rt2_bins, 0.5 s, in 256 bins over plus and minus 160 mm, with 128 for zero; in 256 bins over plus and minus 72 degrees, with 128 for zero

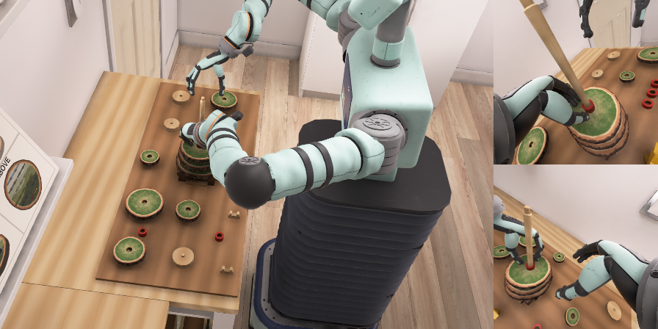R 456 -77 210, -6 42 -91, 99 16 1, 65, tips 13 1 105, 20 78 105, 5 78 105. L 460 44 130, -13 -32 -94, -90 43 -2, 22, tips 13 -22 105, 18 -57 106, 4 -55 105. Base. Camera 347 1019 1083, -2 -69 -72, -99 -8 10

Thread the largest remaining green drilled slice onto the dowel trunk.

0 112 177 203 130 128 106 47 128 128 128 128 128 128 128 128 128 144 174 155 130 128 127 134 128 133 128 128 123 128 128 121 128 128 128 128
